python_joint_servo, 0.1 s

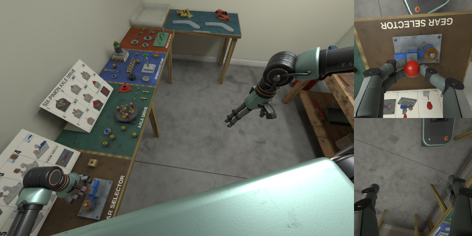R joints -23 118 129 -84 55 133, 367 -365 397, 0 0 -100, 0 100 0, 126, tips 0 -75 146, 12 74 147, -12 74 147. L joints -19 34 112 31 -89 -18, 322 365 159, 0 0 -100, -87 49 0, 22, tips 0 20 145, 12 -19 146, -12 -20 146. Torso joints 935. Base. Camera 121 -19 884, 54 -14 -83, -25 -97 0
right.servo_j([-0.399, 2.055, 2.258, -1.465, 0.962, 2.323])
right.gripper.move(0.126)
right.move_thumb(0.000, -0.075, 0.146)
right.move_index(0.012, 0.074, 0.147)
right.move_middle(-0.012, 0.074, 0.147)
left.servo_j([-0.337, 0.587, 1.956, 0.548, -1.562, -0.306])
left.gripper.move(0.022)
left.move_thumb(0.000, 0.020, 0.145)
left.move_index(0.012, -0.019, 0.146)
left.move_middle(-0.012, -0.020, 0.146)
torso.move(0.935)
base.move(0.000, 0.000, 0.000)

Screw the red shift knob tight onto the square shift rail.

right.servo_j([-0.400, 2.059, 2.258, -1.463, 0.958, 2.323])
left.servo_j([-0.335, 0.589, 1.949, 0.550, -1.558, -0.811])
left.gripper.move(0.007)
left.move_thumb(0.000, 0.008, 0.140)
left.move_index(0.012, -0.010, 0.143)
left.move_middle(-0.012, -0.011, 0.143)
